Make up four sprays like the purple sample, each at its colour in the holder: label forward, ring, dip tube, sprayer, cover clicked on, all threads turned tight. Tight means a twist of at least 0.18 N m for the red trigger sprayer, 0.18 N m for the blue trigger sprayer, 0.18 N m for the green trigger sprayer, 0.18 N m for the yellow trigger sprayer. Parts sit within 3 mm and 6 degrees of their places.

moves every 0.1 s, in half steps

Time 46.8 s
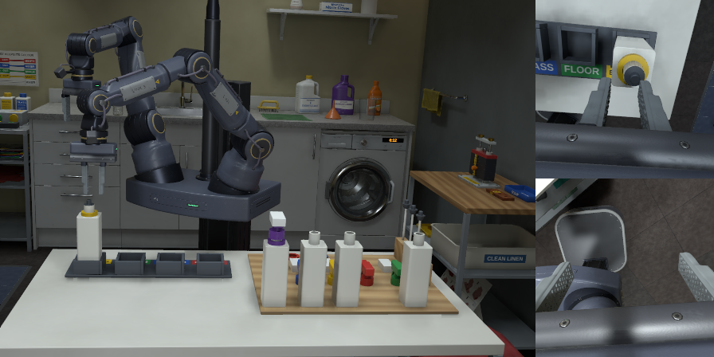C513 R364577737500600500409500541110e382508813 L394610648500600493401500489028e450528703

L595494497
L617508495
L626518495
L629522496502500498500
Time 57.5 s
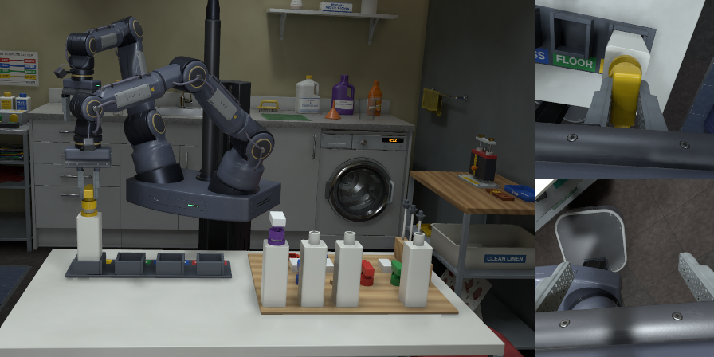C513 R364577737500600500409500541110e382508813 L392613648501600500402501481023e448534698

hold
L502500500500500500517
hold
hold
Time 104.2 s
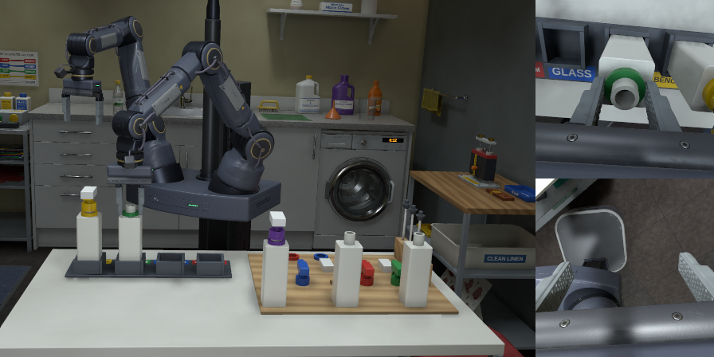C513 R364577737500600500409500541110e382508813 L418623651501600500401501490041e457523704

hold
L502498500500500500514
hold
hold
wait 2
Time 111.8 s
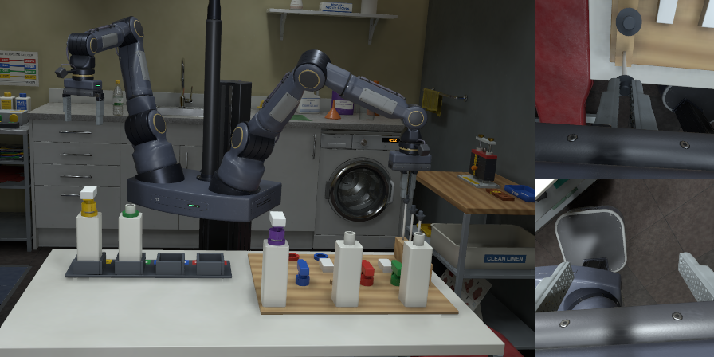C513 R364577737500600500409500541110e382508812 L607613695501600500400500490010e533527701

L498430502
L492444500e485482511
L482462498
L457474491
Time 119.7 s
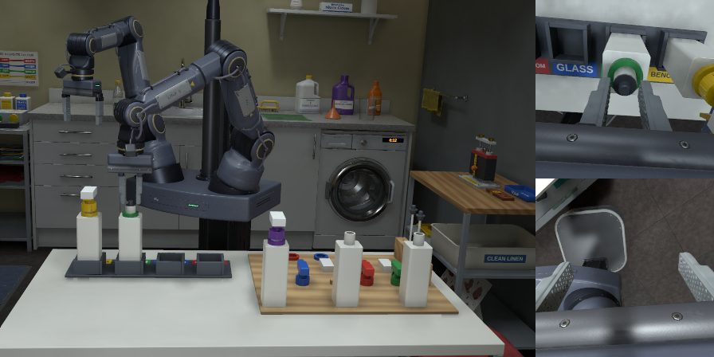C513 R364577737500600500409500541110e382508813 L418616650500600500400500490028e474523693

hold
hold
hold
L504480501500500500516
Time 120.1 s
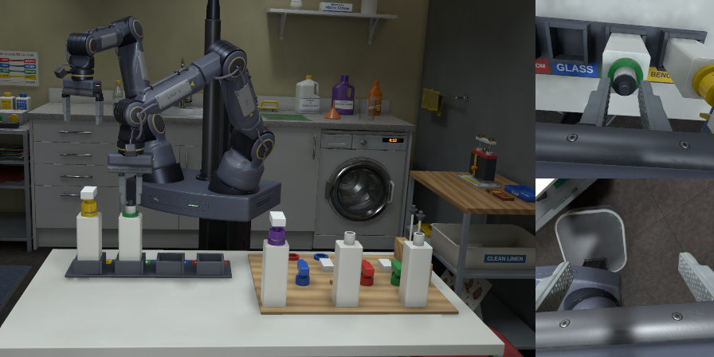C513 R364577737500600500409500541110e382508813 L418616650500600500400500490028e474523693

L510462500
L533460501
L561474500
L590494500
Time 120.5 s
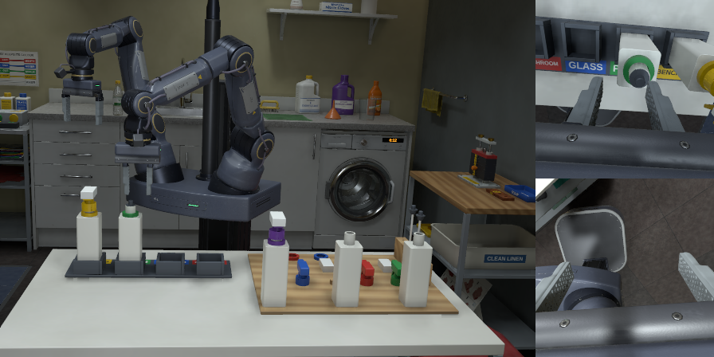C513 R364577737500600500409500541110e382508813 L425609650500600500400500490044e480519696

L615506499
L625516499
L629522498
L631524498
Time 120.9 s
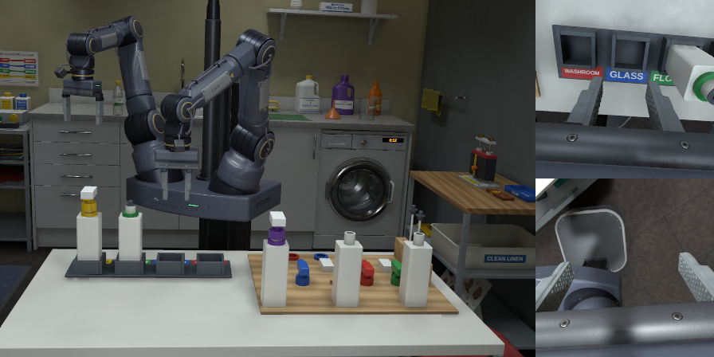C513 R364577737500600500409500541110e382508813 L451612650500600500400500490044e496515701

L631524498
L631526498
L631528498
L627528497
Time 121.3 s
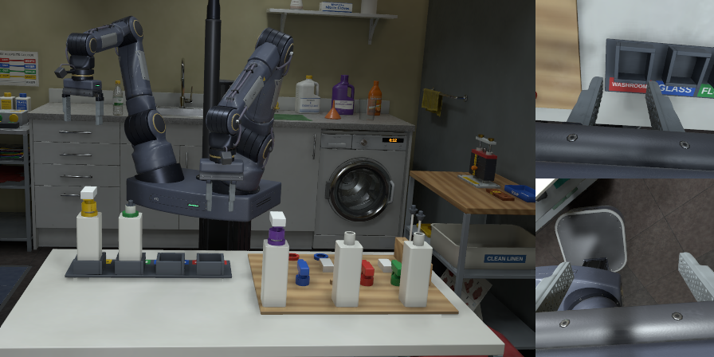C513 R364577737500600500409500541110e382508812 L479618649499600500400499490044e508513706

L629528498
L629528498
L631528496
L631528496
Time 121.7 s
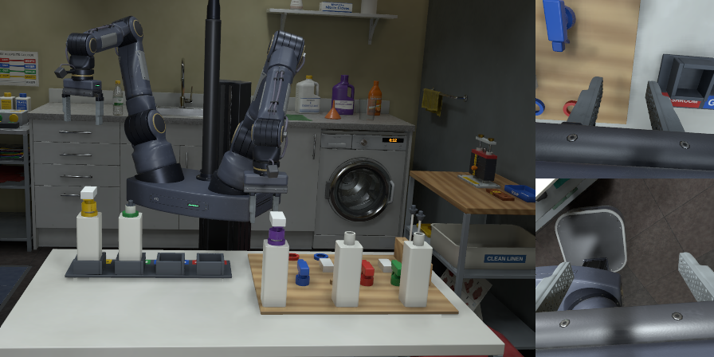C513 R364577737500600500409500541110e382508812 L508625648499600500400499490044e516515707

L627528497
L629526500
L629526500
L631526498498500498500
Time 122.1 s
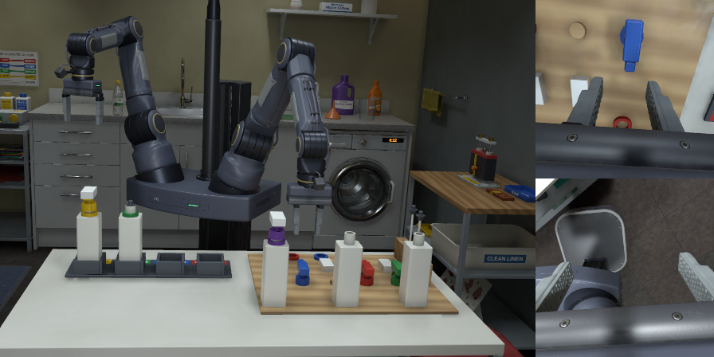C513 R364577737500600500409500541110e382508812 L536631647499600500400499490044e524519703

L627526497
L627526497
L629526498
L629526498
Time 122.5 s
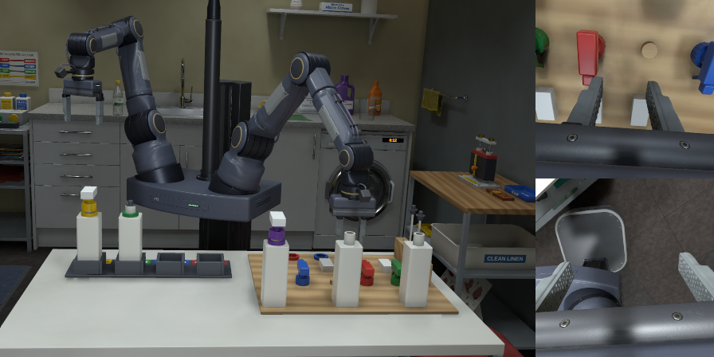C513 R364577737500600500409500541110e382508812 L561636646500600500400500490044e534528698

L625526499
L611524498
L592518498
L567512500
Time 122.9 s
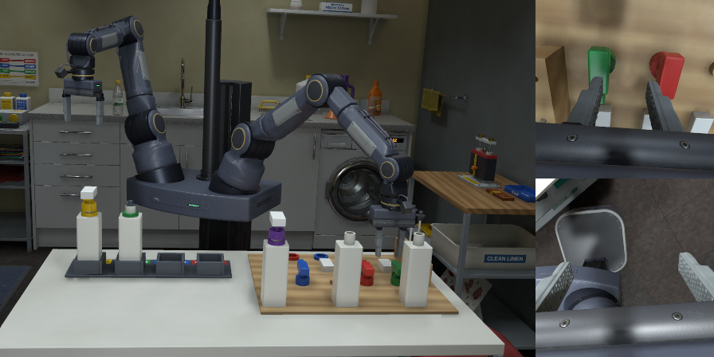C513 R364577737500600500409500541110e382508812 L589643646500600500400500490044e545542695

L543506501
L520502502
hold
hold
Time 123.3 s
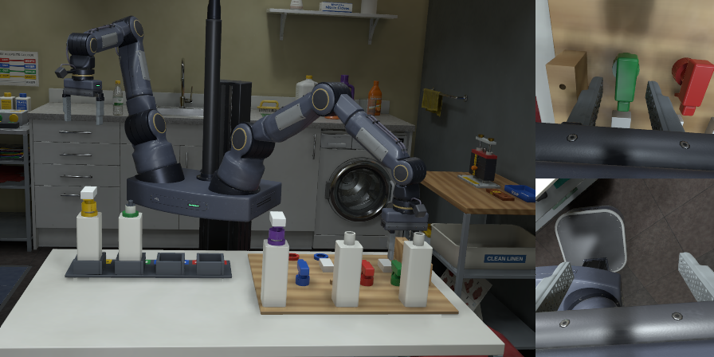C513 R364577737500600500409500541110e382508812 L595644646500600500400500490044e547546694

hold
hold
hold
L496496501
hold
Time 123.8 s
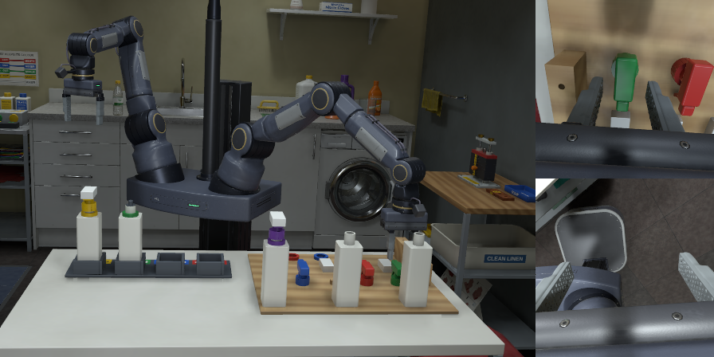C513 R364577737500600500409500541110e382508812 L595644645500600500400500490044e547546694

hold
hold
L499522504
L499544506502498500500
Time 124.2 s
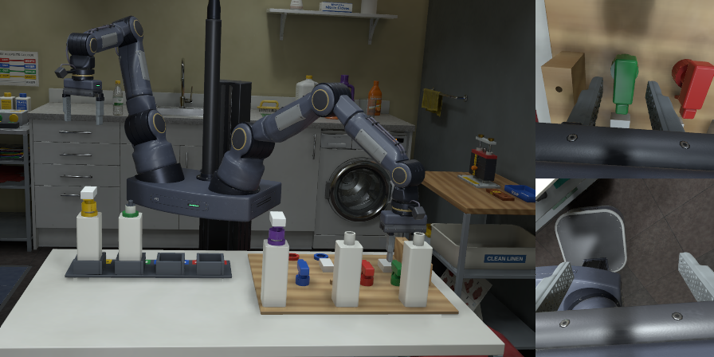C513 R364577737500600500409500541110e382508812 L595647646500600500400500490044e547546694

L499548506
L500536502500500500460
L498526502500500500460
L500514502500500500460
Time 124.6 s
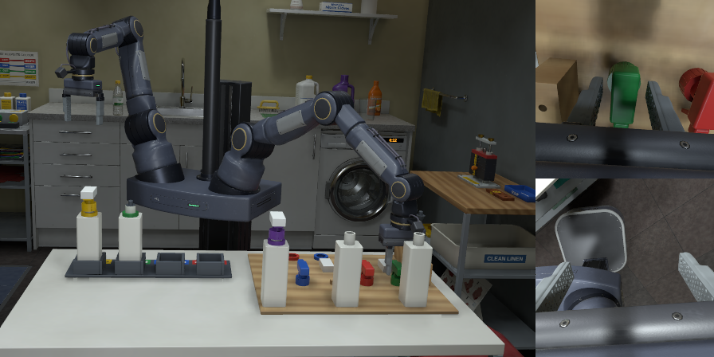C513 R364577737500600500409500541110e382508812 L595655646500600501401500490040e549552692

hold
L499500504498500500467
hold
hold
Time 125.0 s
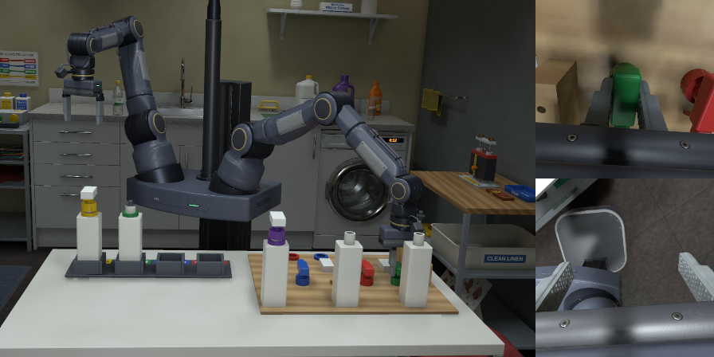C513 R364577737500600500409500541110e382508812 L595655646500600500401500490023e549552692

L498498502
hold
hold
L500498502
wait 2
L500476502
L495452503
L481436504
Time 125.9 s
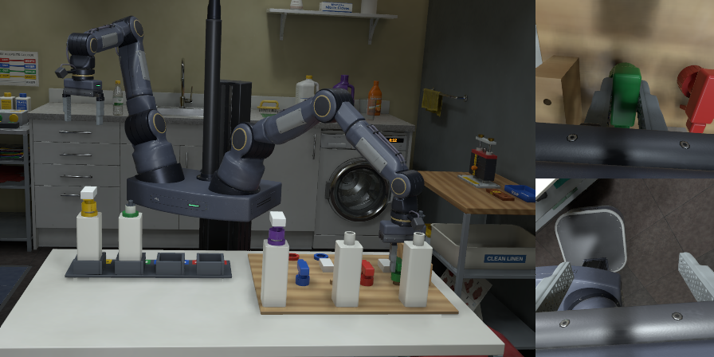C513 R364577737500600500409500541110e382508812 L594651646500600500401500490023e548549693

L460436504
L430436504
L405438505
L387442505
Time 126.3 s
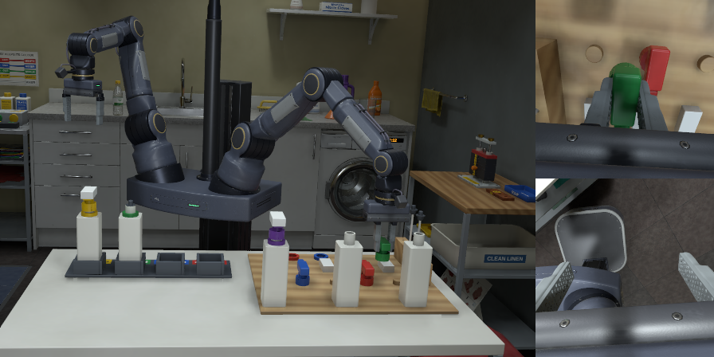C513 R364577737500600500409500541110e382508812 L580637646500600500401500490023e539534697

L380452508502498500500
L374456507
L370460506500498502500
L372464507500498502500
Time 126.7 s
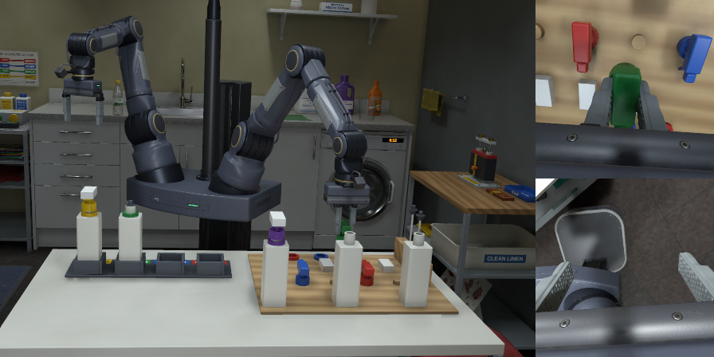C513 R364577737500600500409500541110e382508812 L554628647500600500401500488023e528521704

L370466506500496500500
L370470506
L368472506502498502500
L373474505502496502500
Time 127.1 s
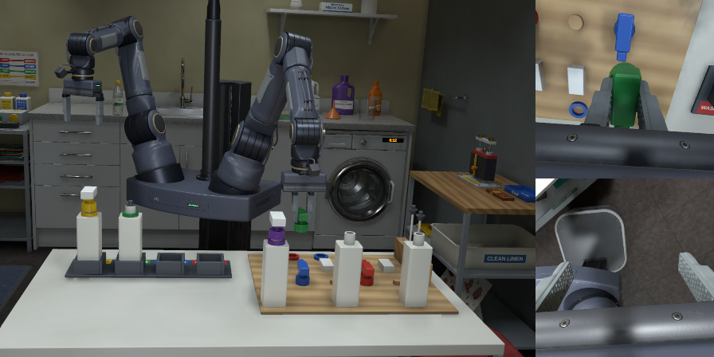C513 R364577737500600500409500541110e382508812 L525621648500600500401500486023e520514710

L369476504
L370478506500496500500e479494502
L370476506
L373476505
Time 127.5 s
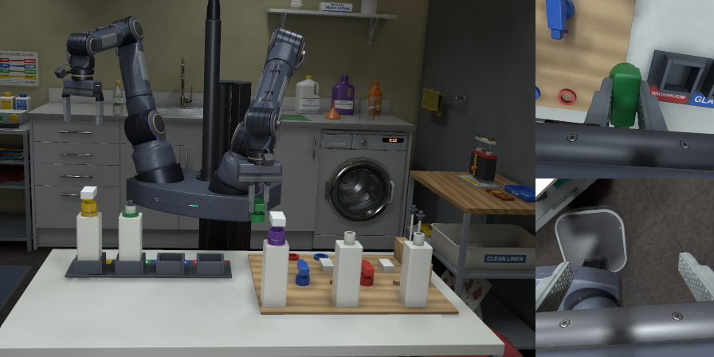C513 R364577737500600500409500541110e382508812 L500617649501600500401501484023e514512710

L368476506500496502500
L370474506
L374472505
L373472505500498500500
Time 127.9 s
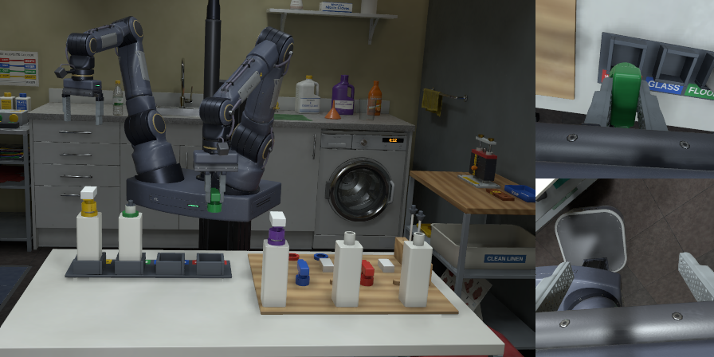C513 R364577737500600500409500541110e382508812 L472612649500600500402500482023e505513706

L373472505
L374470505
L376470505
L378476506
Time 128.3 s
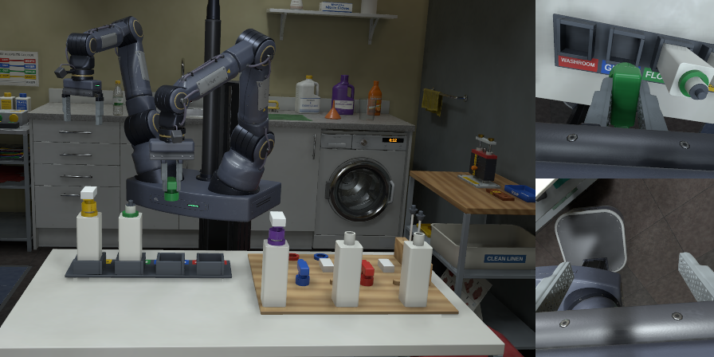C513 R364577737500600500409500541110e382508813 L441605650501600501402501481023e492515700

L387484505
L414496503
L434506503
L459512502
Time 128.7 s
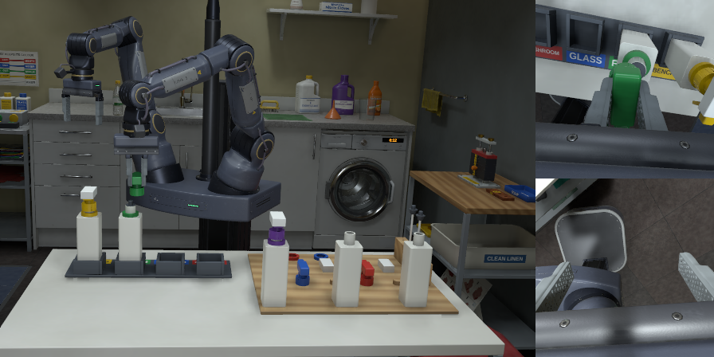C513 R364577737500600500409500541110e382508813 L422604651501600501402501481023e478520696

L479512502500498502500
hold
L500500500
hold
hold
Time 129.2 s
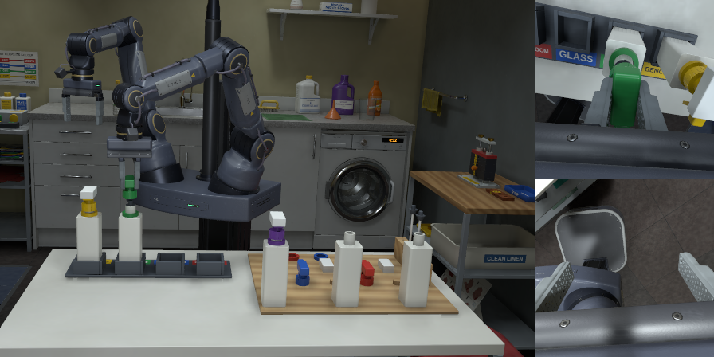C513 R364577737500600500409500541110e382508813 L417606651500600501402500480023e476521696

hold
hold
L504500501
L506500501
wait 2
L502498502
hold
L502500502
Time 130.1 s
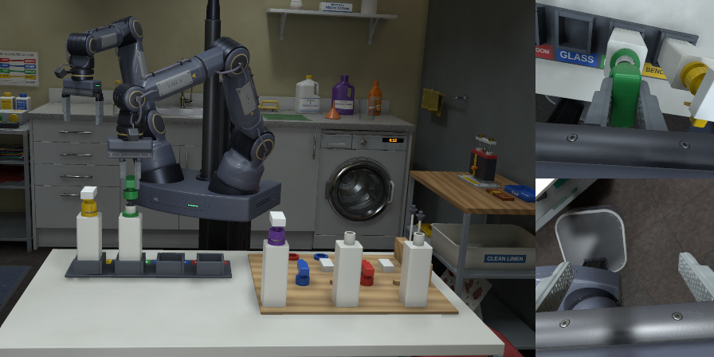C513 R364577737500600500409500541110e382508813 L418606651500600501402500480023e476521696

L502506502
L502510502
L502510500
L502510500
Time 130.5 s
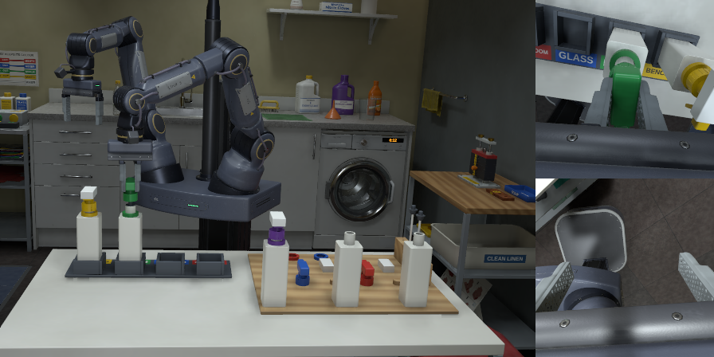C513 R364577737500600500409500541110e382508813 L417608651500600501402500480023e476521695

L502510502
L502510502
L502510500
L502510500
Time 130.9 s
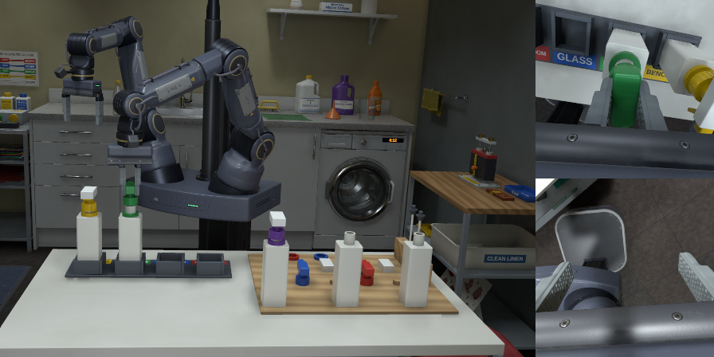C513 R364577737500600500409500541110e382508813 L417610651500600501402500480023e475522695

L502510500
L502510502
L504508503
L504504503
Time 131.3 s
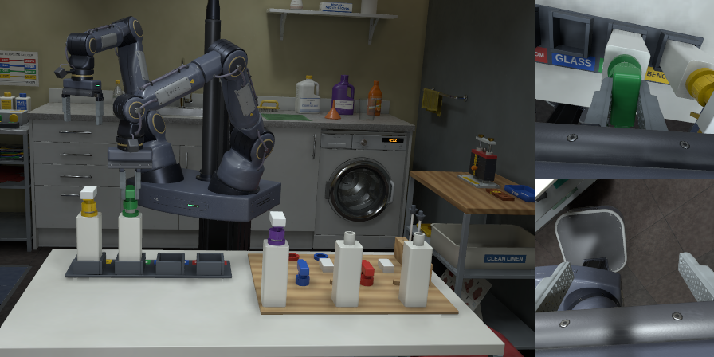C513 R364577737500600500409500541110e382508813 L418613651500600500402500480023e475522694

hold
hold
hold
hold
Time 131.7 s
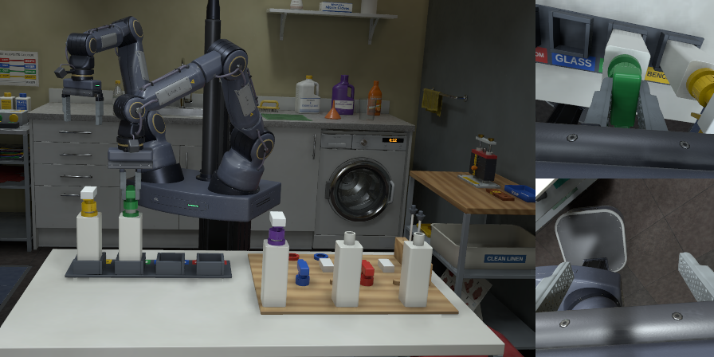C513 R364577737500600500409500541110e382508813 L418613651500600500402500480023e475522694

hold
hold
hold
L502500500498500500517
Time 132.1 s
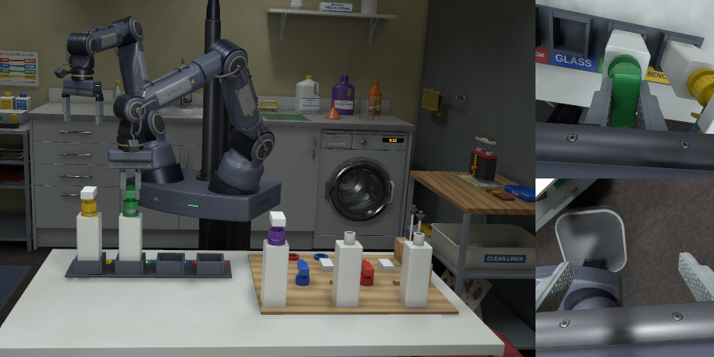C513 R364577737500600500409500541110e382508813 L418613651500600500402500480023e475522694

hold
hold
hold
hold
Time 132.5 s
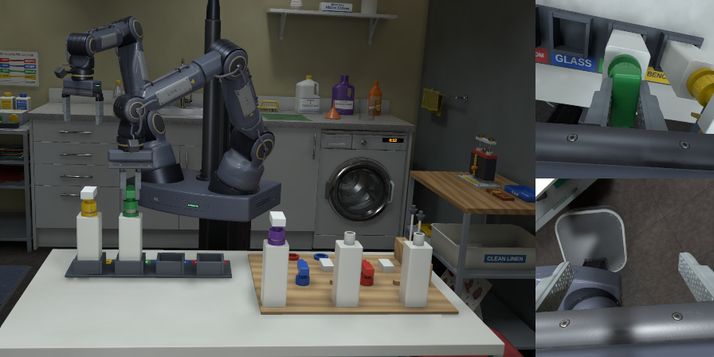C513 R364577737500600500409500541110e382508813 L418613651500600500402500480023e475522694

hold
hold
hold
L500498512500484500540
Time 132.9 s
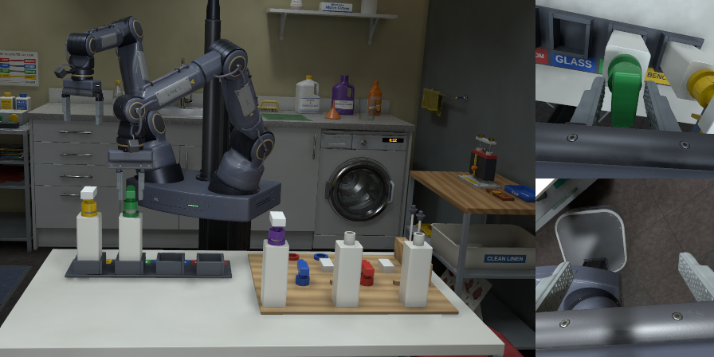C513 R364577737500600500409500541110e382508813 L418613651500600500402500480040e475522694

L496496538500444500540
L494494560500408500532e492474537
L494496568500394502500
L501500566500390502500
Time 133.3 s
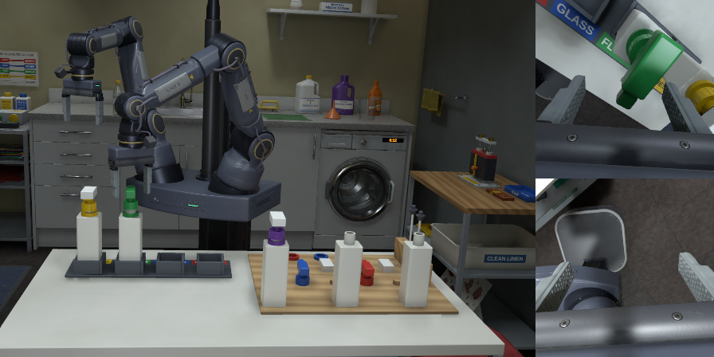C513 R364577737500600500409500541110e382508813 L416613661500600500429500430080e473517702

L513500564500390500500
L523498550500394500500
L523498519500402500500
L523498488500420500500
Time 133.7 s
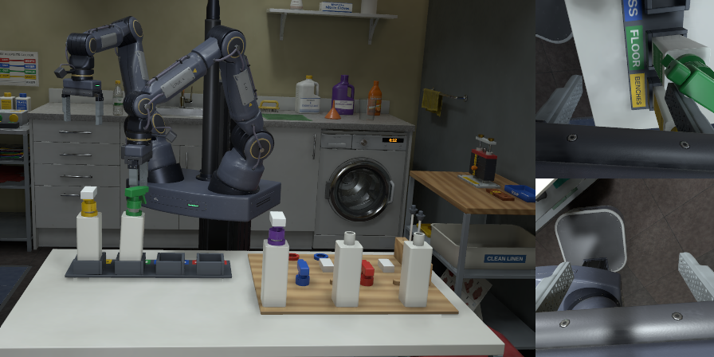C513 R364577737500600500409500541110e382508813 L420613671500600499501499400086e472512712

L527500467500458500500
L528500455
L517500446
L495498446
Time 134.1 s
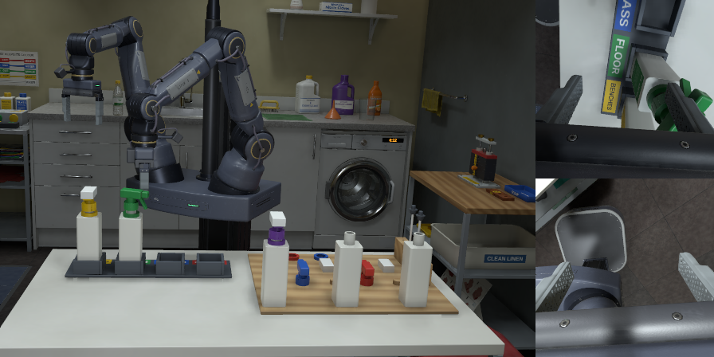C513 R364577737500600500409500541110e382508812 L424613663500600500520500402086e472514709

L473496452500500500500
L460498465
L453498482
L447498501
